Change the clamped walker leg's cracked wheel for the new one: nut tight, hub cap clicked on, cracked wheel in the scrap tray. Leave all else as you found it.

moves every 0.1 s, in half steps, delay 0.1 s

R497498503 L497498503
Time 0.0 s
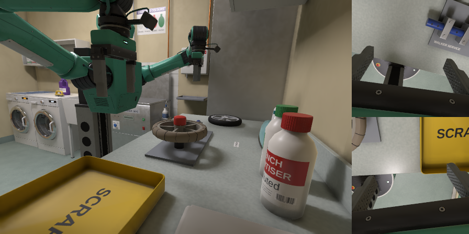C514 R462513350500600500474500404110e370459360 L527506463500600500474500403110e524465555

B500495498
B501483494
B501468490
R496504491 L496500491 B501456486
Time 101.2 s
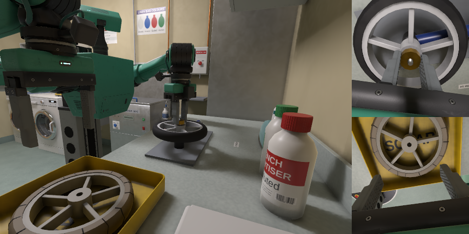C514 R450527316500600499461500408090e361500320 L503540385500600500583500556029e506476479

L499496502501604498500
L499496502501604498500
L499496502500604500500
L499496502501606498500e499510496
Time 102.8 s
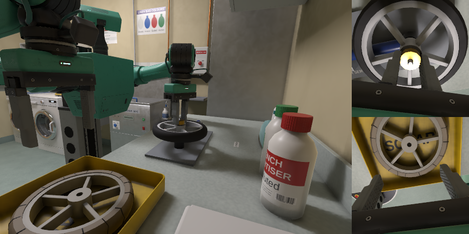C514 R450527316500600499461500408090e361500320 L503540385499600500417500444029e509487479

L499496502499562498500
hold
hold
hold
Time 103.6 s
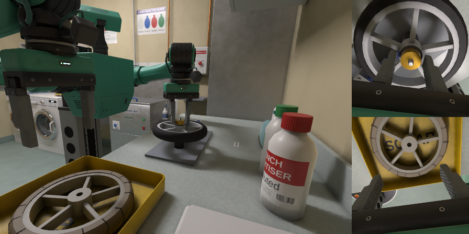C514 R450527316500600499461500408090e361500320 L503540385500600500407500463041e509486479

L497498503498400501500
L498498501500398500500
L499498504500396500500
L497498503500396500500
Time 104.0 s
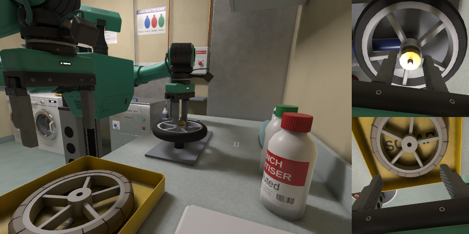C514 R450527316500600499461500408090e361500320 L503540385500600500458500409041e508484479

L499498504498398501500
L499498502498398501500
L499498504500396500500
L497498503500396500500
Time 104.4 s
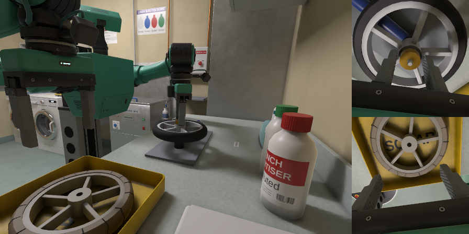C514 R450527316500600499461500408090e361500320 L503540385500600500534500406041e508482479

L498498501498398499500
L499498504498398499500
L499498504499398502500
L499498502499396502500
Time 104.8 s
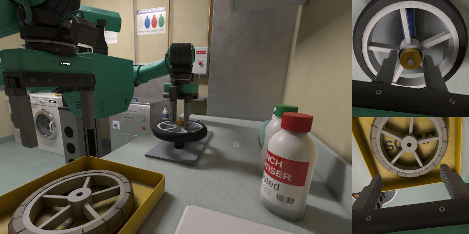C514 R450527316500600499461500408090e361500320 L503540385500600500590500457041e507480479

L499498502500396500500
L499498504500398500500e490480497
L499496504498398499500
L497496503498396499500
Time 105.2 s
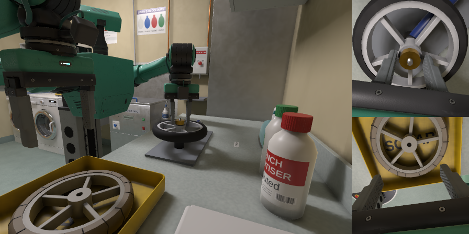C514 R450527316500600499461500408090e361500320 L503540385500600500597500523041e506477479

L497498503500396500500
L499498502500396500500
L499498502500398500500
L499498504500398500500
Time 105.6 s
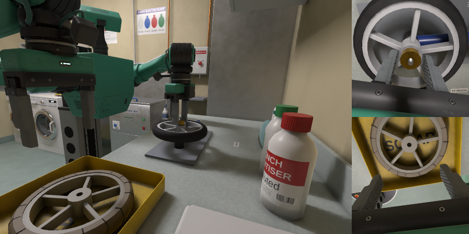C514 R450527316500600499461500408090e361500320 L503540385500600500553500585041e505473478

L499498504498398499500
L499498504498396499500
L499498504500396500500
L499498504499398502500
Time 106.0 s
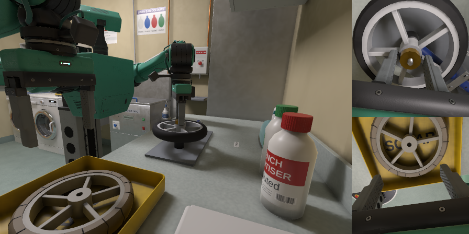C514 R450527316500600499461500408090e361500320 L503540385500600500478500598041e503469478

L498498501498398501500
L499498502500404500500
L499496504500438500500
L499496504500474500460
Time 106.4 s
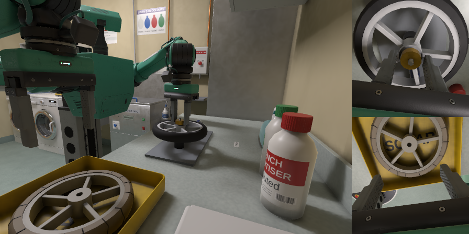C514 R450527316500600499461500408090e361500320 L503540385500600500418500557041e500464477

L499498504500492500500
L499498502500504500500
L499498502500542500500
L499498502500582500500
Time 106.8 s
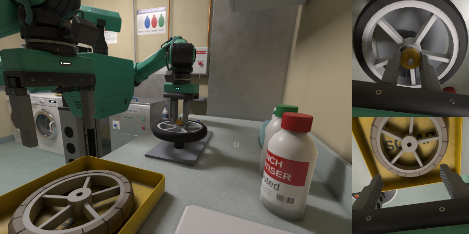C514 R450527316500600499461500408090e361500320 L503540385500600500419500558029e500464477

L499498502500602500500
L499498502500606500500
L498498501500604500500
L498498501500604500500
